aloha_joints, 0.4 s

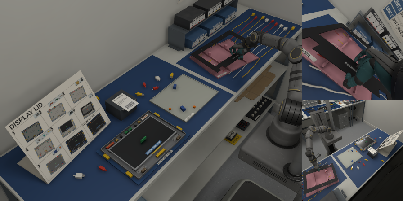R joints 73 57 51 69 -33 36 -16, 525 -371 66, 0 0 -100, 97 -25 0, 26, tips 13 13 91, 13 66 92, 5 37 58. Torso joints 537. Base. Camera -118 1131 1169, 48 -55 -68, -76 -65 0
[1.278, 0.990, 0.883, 1.207, -0.568, 0.635, -0.275, 0.32, 0.013, 0.013, 0.091, 0.013, 0.066, 0.092, 0.005, 0.037, 0.058, 0.537, 0.000, 0.000, 0.000]

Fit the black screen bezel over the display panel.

[1.355, 0.713, 0.968, 1.547, -0.547, 0.566, -0.099, 0.14, 0.013, 0.020, 0.090, 0.014, 0.058, 0.090, 0.005, 0.037, 0.057, 0.537, 0.000, 0.000, 0.000]
